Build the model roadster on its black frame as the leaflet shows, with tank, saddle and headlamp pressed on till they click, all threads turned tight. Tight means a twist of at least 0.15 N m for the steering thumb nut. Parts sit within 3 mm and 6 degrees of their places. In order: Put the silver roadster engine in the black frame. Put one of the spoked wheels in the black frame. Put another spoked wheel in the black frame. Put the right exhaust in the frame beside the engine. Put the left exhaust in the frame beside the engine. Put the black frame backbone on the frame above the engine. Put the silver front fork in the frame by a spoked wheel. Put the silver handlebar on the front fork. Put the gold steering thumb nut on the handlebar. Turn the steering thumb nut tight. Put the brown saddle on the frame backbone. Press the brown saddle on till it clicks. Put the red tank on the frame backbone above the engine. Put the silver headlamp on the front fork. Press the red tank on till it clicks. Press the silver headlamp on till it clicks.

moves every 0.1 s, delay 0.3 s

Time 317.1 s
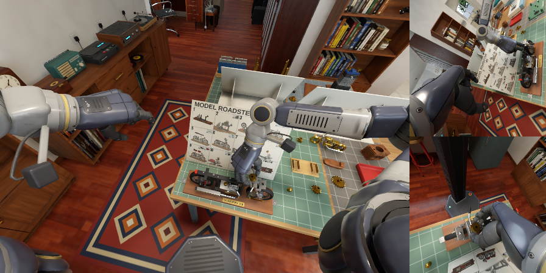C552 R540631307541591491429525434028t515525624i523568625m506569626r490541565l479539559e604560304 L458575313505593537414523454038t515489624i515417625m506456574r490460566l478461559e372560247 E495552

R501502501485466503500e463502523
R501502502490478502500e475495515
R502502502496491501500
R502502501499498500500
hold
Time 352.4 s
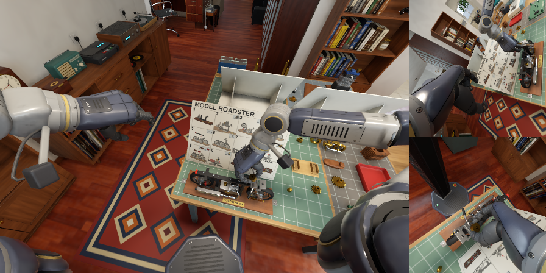C552 R540631307542590490410540483017t515531624i524562625m506563625r490540564l479539558e613555294 L458575313505593537414523454038t515489624i515417625m506456574r490460566l478461559e373560247 E495552

R502501502512527497500t502520493i498490496m501491496r500500497l500500498
R501502502509519499500t504520493i498491497m501490496l500500498
Rt507522492i498490497m500488495r500501497l500500498
Rt509525491i497489497m499486494l500501498
Rt510528489i497488496m499484493l500501498
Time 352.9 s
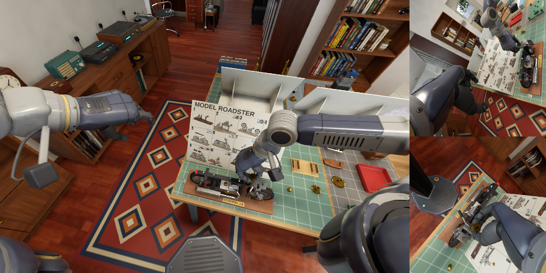C552 R540631307542590490412543521015t512532624i524560625m506564625r490540560l479540555e614549290 L458575313505593537414523454038t515489624i515417625m506456574r490460566l478461559e373560248 E495552

Ri497488495r499501499
R501501503503506499500t510528489l500501499
R502501502506514498500t511528489r500501499
R502502502508518498500
R501501503509520498500e491495512
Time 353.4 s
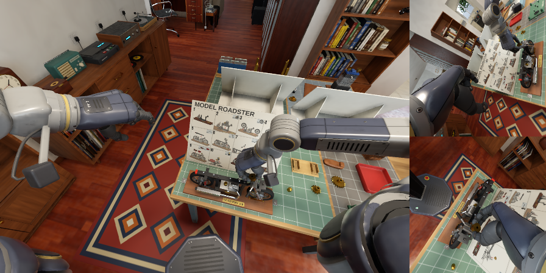C552 R540631307541591490414542528015t511532624i524560625m507564625r490541557l479541552e615549290 L458575313505593537414523454038t515489624i515417625m506456574r490460566l478461559e373560248 E495552

R502501503509520498500t512528488r499501499
R502501504509520497500
R502501504506514498500t515528488m498483492
R502501505503506499500
Rt518528488m498482492r500501500
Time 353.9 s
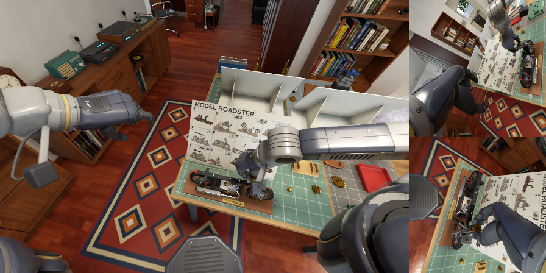C552 R540631307541591490429538559014t509532623i524558624m507564625r490542556l478542551e613548292 L458575313505593537414523454038t515489624i515417625m506456574r490460566l478461559e373560248 E495552

hold
Rt516526490i497491497m499484493
R502501503t507512497i498496499m500493498
R502501502t499500500i500500499m501500500r500499500
R502502501t499498500i500501500m501502500
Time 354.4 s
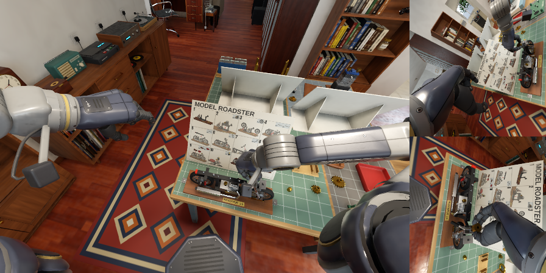C552 R540631307541591490437536569014t510533623i525558624m506564625r490543556l478542551e612549294 L458575313505593537414523454038t515489624i515417625m506456574r490460566l478461559e373560248 E495552

Rt500497500i500503500m500503500
R502501501t501497499i500504500m500504499
Rt504490500i500511500m500509499r500499502l500499502
Rt505485501i501520500m500514500r500499504l500499503
R501500502t505487501i499517500m500509500l501497504
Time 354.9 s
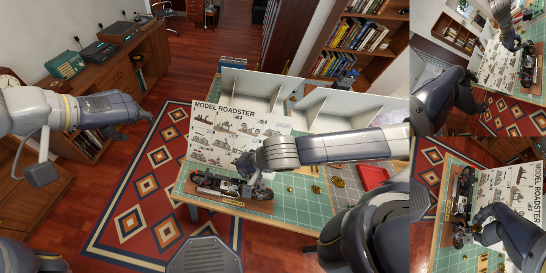C552 R540631306541591490438536570020t508529624i525561625m506567626r490542556l478542551e612549294 L458575313505593537414523454038t515489624i515417625m506456574r490460566l478461559e373560247 E495552

R498494502i499509500r500499506l501499505
R494486503t502498500i498501500
R496479505t501499500i499499501r500499504l500500503e494493506
R502474509501502501500r500500502e500497497
R520480512503506502500r500500502l500500502
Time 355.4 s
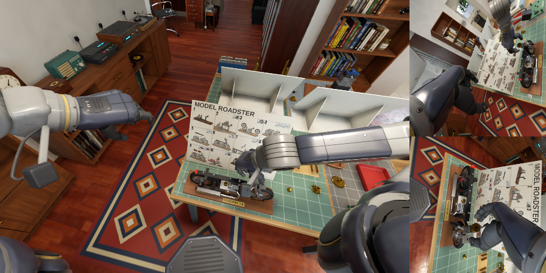C552 R539628306541590490438536570050t514515624i524580625m506579625r490540562l479539557e611548295 L458575313505593537414523454038t515489624i515417625m506456574r490460566l478461559e372560247 E495552

R540492515504510502500
R551499516504511502500
R554501516505511502500e521499440
R553502517505511502500e513497443
R551502517505512502500e506492450
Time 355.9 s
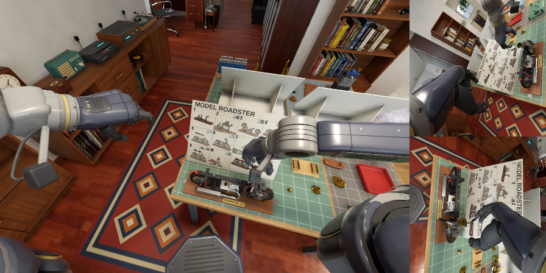C552 R549618312538592491445531578050t514514624i524580626m506579625r490540566l478539560e622547274 L458575312505593536414523454038t515489624i515417625m506456574r490460566l478461559e373560247 E495552

R552501517505512502500e502491453
R553501517505511503500e499496457
R553502517504511503500e499502464
R553502517504512502500e498502473
R553502517504512502500e498503477
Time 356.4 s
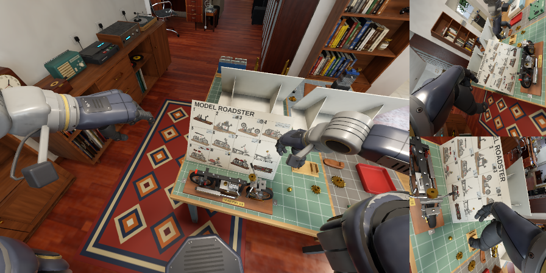C552 R577618320532594492463521590050t514514624i523579626m506579625r490540566l478539560e626547246 L458575313505593537414523454038t515489624i515417625m506456574r490460566l478461559e373560247 E495552

R552502516504512503500e498503479
R552504516504512503500e498505486
R552508516504512502500e499508491
R550515516504513502500e500512495
R548521516504513502500e501516499
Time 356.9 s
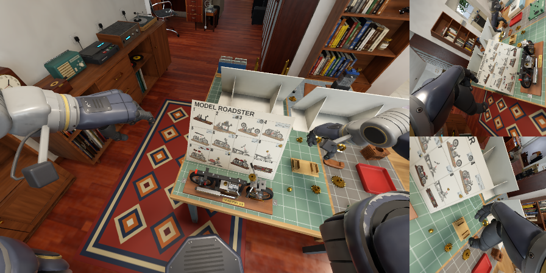C552 R606619329525597492483512598050t514514624i523579626m506579625r490540566l478539560e625551237 L458575313505593537414523454038t515489624i515417625m506456574r490460566l478461559e372560247 E495552

R545528515504512502500e502519500
R543533513504512503500e501519503
R540537512503513503500
R538538513503512502500
R539538513503512502500
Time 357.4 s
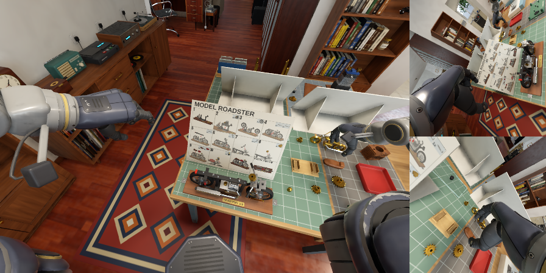C552 R631629336518598494506505600050t514514624i523579626m506579625r490540566l478539560e626563240 L458576313505593537414523454038t515489624i515417625m506456574r490460566l478461559e372561247 E495552

R539539513503512503500e497521512
R535540512502511502500
R529542510501509501500
R519538508501506501500
R509529505
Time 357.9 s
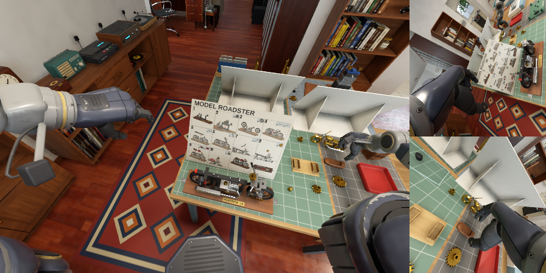C552 R652649342511599495529501596050t514514624i523579626m506579625r490540566l478539560e625577250 L458575313505593537414523454038t515489624i515417625m506456574r490460566l478461559e372560247 E495552

R503518503
hold
R502503502
hold
hold
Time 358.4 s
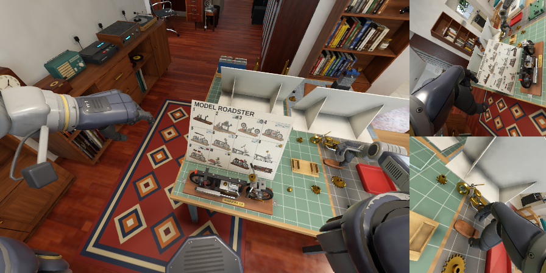C552 R657664344510599496536501593050t514514624i523579626m506579625r490540566l478539560e622585255 L457575313505593537414523454038t515489624i515417625m506456574r490460566l478461559e372560247 E495552

hold
hold
R504503502
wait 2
R502510503
R501518503501501500500
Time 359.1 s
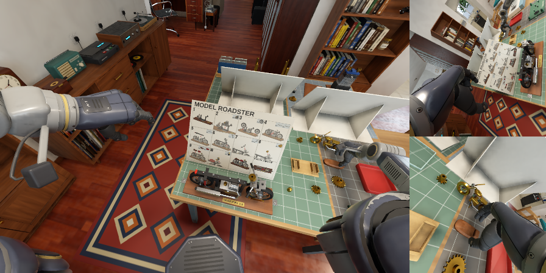C552 R658664344510599496536500593050t514514624i523579626m506579625r490540566l478539560e622586255 L457575313505593537414523454038t515489624i515417625m506456574r490460566l478461559e372560247 E495552

R501522503
R503522502
R503518502
R503514502
R503509502
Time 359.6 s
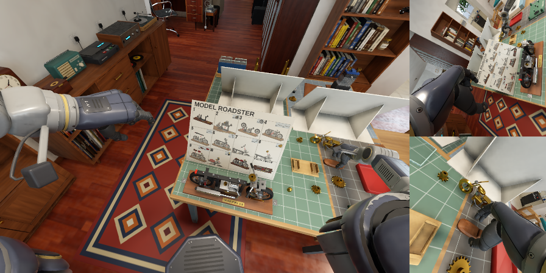C552 R657670344510599497537500593050t514514624i523579626m506579625r490540566l478539560e620590257 L457575313505593537414523454038t515489624i515417625m506456574r490460566l478461559e372560247 E495552

hold
hold
hold
Rt501505500i500495500m500495500
hold
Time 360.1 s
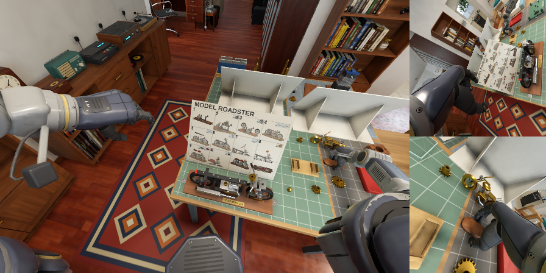C552 R658674345510599497537499593050t514514624i523579626m506579625r490540566l478539560e619592258 L458575313505593537414523454038t515489624i515417625m506456574r490460566l478461559e372560247 E495552

Rt500505500i500495500
Rt500504500i500494500m500496500
Rt500504500m500496500
Rt500504500i500494499m500496500
Rt500504500i500494499m500496500
Rt500499500i500494500m500501500
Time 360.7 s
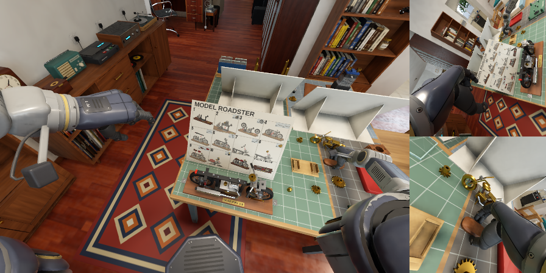C552 R658674345510599497537499593039t515520624i523575626m506573625r490540566l478539560e619592258 L458575313505593537414523454038t515489624i515417625m506456574r490460566l478461559e372560247 E495552

Rt500505499i500498500m500498499
Rt501517496i499493498m500492497r500500498l501500498
Rt503529492i499488497m499487496r500500497
Rt503531490i499485496m499485495l501500497
R503498502i499484496m499485495r500500497 L500506505
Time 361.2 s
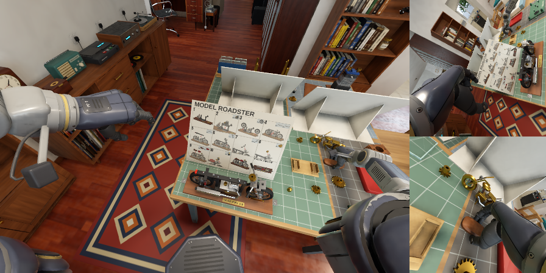C552 R658674345510599497537499593035t515521624i524571626m506571625r490540566l478539560e619592258 L458575313505593537414523454038t515489624i515417625m506456574r490460566l478461559e372560247 E495552

R503488502500500500500m500484495r500500497l501500498 L498514511500500501500
R500477502500498500500i498484496l501500498 L494522517501500501500
R495471501500495500500r500500497l500500498e510479479 L491529523501500501500
R487468498499489501500e510477476 L489534525501499501500e502524490
R476468496498480502500t503530490r500501497l500500498e507479474 L489534525502499502500e502523490
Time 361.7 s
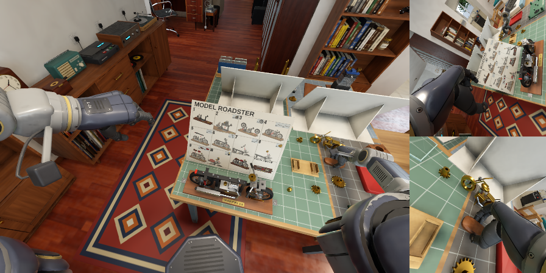C552 R657670344510599497537499593032t515523624i524570625m506570625r490540561l479539556e620589256 L456579315504593537414522454038t515489624i515417625m506456574r490460566l478461559e372564248 E495552

R468468495498474503500 L491529522e502520490
R464467495498472503500r500501498l500501498 L494521516501500501500
R463468495498471503500 L497513510
R463467495498471504500 L500506505
R463467494498471504500r500501499l500501499e503484490
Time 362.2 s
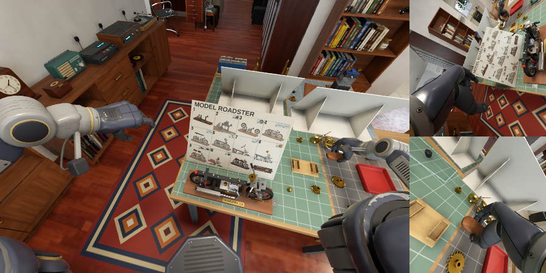C552 R645651342509600498505502600032t515523624i524570625m507570625r490541558l479540553e624581246 L450595327502592539414521454038t515489624i515417625m506456574r490460566l478461559e374574248 E495552

R462468494498470503500
R461470494498470503500
R459473495499470503500r499501499l500501499
R457478495499470503500e502491504
R455484494499470503500e502491506
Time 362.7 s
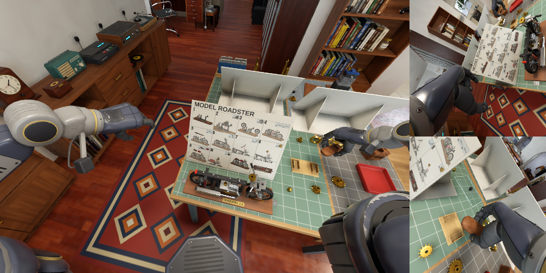C552 R623633338506600499452504587032t515523624i524570625m507570625r490542556l478541551e625576244 L449597329502592539414521454038t515489624i515417625m506456574r490460566l478461559e374575248 E495552

R453490493499470504500e501495509
R451496492499471504500e501497511
R450499492500471503500e500500514
R450501492500471502500e499501518
R450501493500471502500e498501522
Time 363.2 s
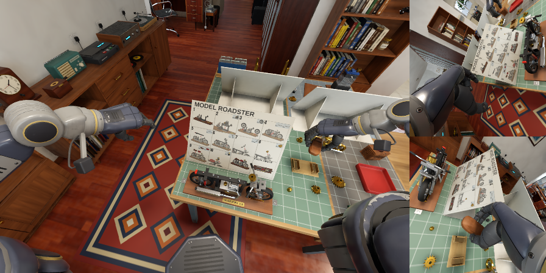C552 R598623333501600499412501548032t515523624i524570625m507570625r490542556l478542551e626574251 L449597329502592539414521454038t515489624i515417625m506456574r490460566l478461559e374575248 E495552

R450502492500471503500e497502524
R451502492501472503500e494503529
R451502492501472502500e492501533
R450503492501471502500e489500538
R450504492501471502500e485501541
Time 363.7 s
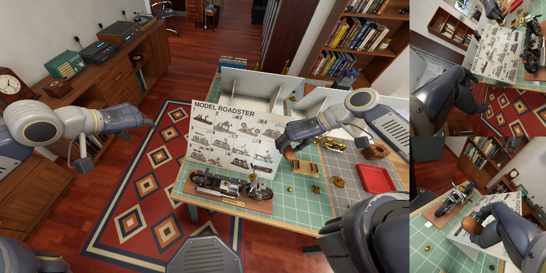C552 R569622328498600500400498494032t515523624i524570625m507570625r490542556l478542551e624576266 L449597329502592539414521454038t515489624i515417625m506456574r490460566l478461559e374575248 E495552

R450504492502472502500e480502543
R450505492502472503500e475501545
R451506492502472502500e470501546
R451507492502472502500e463500547
R450507493502472502500e458498546
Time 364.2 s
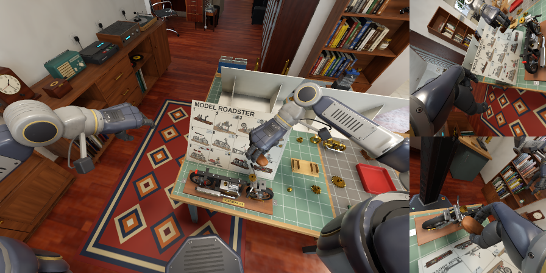C552 R541623322495600501418496442032t515523624i524570625m507570625r490542556l478542551e614577289 L450597329502592539414521454038t515489624i515417625m506456574r490460566l478461559e374575248 E495552

R450507492503471502500e451498544
R456512493503474502500e452500536
R465521494502480501500
R478525496501487501500
R492524499
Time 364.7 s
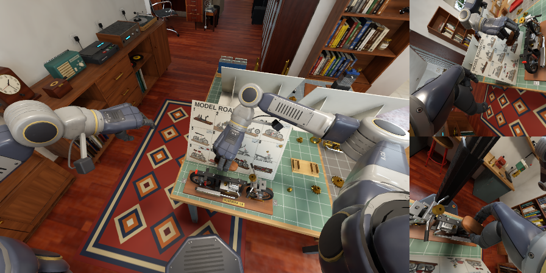C552 R515626318491600501456497410032t515523624i524570625m507570625r490542556l478542551e596578308 L450597329502592539414521454038t515489624i515417625m506456574r490460566l478461559e374575248 E495552

R500518502
R502509502
hold
hold
hold
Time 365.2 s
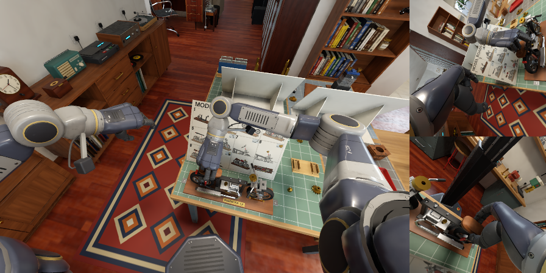C552 R505637316490599501476499403032t515523624i524570625m507570625r490542556l478542551e584583314 L450597328502592539414521454038t515489624i515417625m506456574r490460566l478461559e374575248 E495552

L501502502
hold
R501500501
R500500501
hold
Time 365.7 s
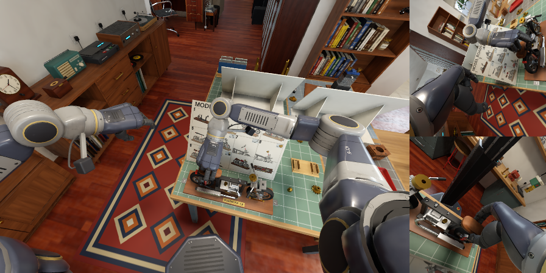C552 R505637316490599501475499403032t515523624i524570625m507570625r490542556l478542551e584583314 L450597329502592539414521454038t515489624i515417625m506456574r490460566l478461559e374575248 E495552

hold
hold
R501502501501498501500
R502503501
R502505501501499501500
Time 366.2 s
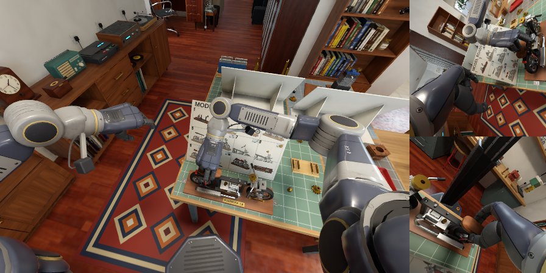C552 R504637315489599501475499403032t515523624i524570625m507570625r490542556l478542551e584583314 L450597329502592539414521454038t515489624i515417625m506456574r490460566l478461559e374575248 E495552

R501506501e496497503
R501505501
R501504501
R501505501
R501505502
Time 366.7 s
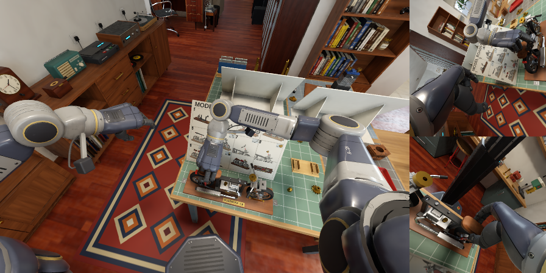C552 R504638315488599503478500403032t515523624i524570625m507570625r490542556l478542551e584583314 L450597329502592539414521454038t515489624i515417625m506456574r490460566l478461559e374575248 E495552

R501506502
R501507501
R501506501
hold
hold
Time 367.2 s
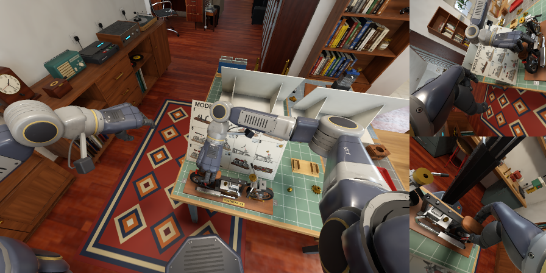C552 R504641315488599503477500403032t515523624i524570625m507570625r490542556l478542551e584584314 L450597329502592539414521454038t515489624i515417625m506456574r490460566l478461559e374575248 E495552

Rt502523493i499489497m499488496
Rt501508498i500496499m500496499
Rt500499500i500501500m500501500
Rt500498500i500502500m500502500
Rt500497500i500503500m500503500
Rt500497500i500504500m500504500
Rt500496500i500504500m500504500r500500503l501498503
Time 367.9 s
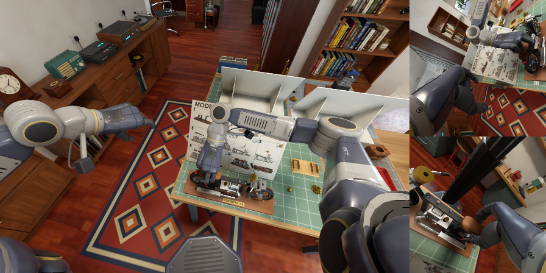C552 R504641315488599503477500403036t515521624i524572625m507572625r490542556l478542551e584584313 L450597329502592539414521454038t515489624i515417625m506456574r490460566l478461559e374575248 E495552

Rt500498500i500502500m500502500r500499504l501497505
Rr500498507l501498506
Rt500501500r500500504
Rr500500504l500500504
R501501502r500500502l500500502
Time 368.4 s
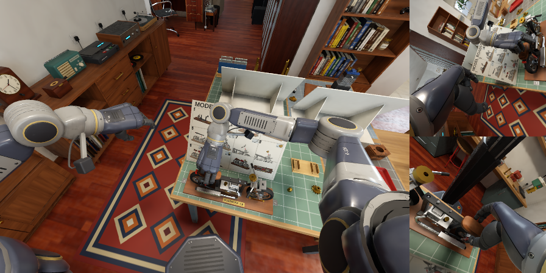C552 R504641315488599503477500403044t515517624i524576625m507576625r490541560l478539555e584584313 L450597329502592539414521454038t515489624i515417625m506456574r490460566l478461559e374575248 E495552

Rr500500502l500500502
R501500501r500500502
R501499501
R501491501r500499501
R501483501r500499501
R501480502e497486506
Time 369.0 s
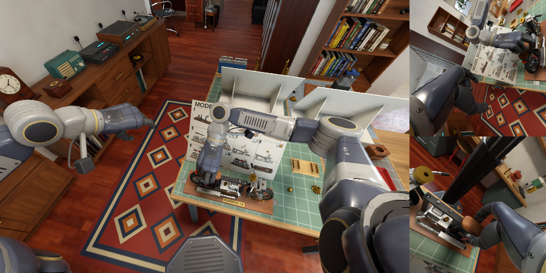C552 R504641315488599503477500403043t515518624i524576625m507576625r490541565l478539559e584584314 L450597329502592539414521454038t515489624i515417625m506456574r490460566l478461559e374575248 E495552

R501483502
R501490501
hold
hold
hold
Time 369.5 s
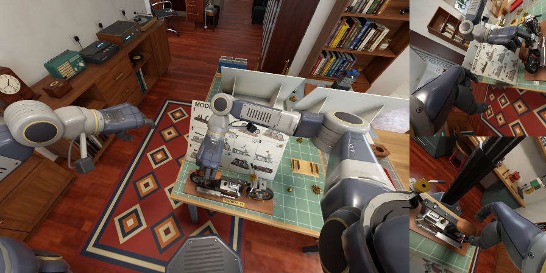C552 R504632315488599503478500403043t515518624i524576625m507576625r490540566l478539559e585579315 L450597329502592539414521454038t515489624i515417625m506456574r490460566l478461559e374575248 E495552

Rt504502500i500504500m500501500
Rt529517498i501520499m500513503r500499505l501500501
Rt549538486i502542492m499539501r499509535l500500516
Rt548557469i502554479m498559489r494552553l493522540
Rt520564456i502545474m498559476r493596530l482564537
Rt491552462i501524481m498537477r494589501l478581508
